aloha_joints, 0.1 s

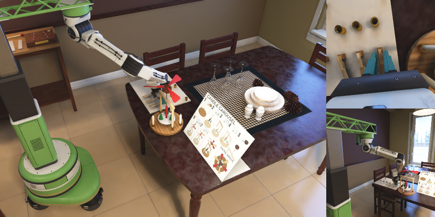R joints 66 76 -130 88 -126 37 50, 757 -171 36, 33 -2 -94, -6 -100 1, 19. Torso joints 551. Base. Camera 30 -1498 1264, 37 67 -65, 88 -48 0
[1.161, 1.328, -2.266, 1.538, -2.196, 0.642, 0.871, 0.21, 0.551, 0.000, 0.000, 0.000]

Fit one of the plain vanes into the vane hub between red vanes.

[1.161, 1.329, -2.265, 1.539, -2.195, 0.642, 0.871, 0.00, 0.551, 0.000, 0.000, 0.000]
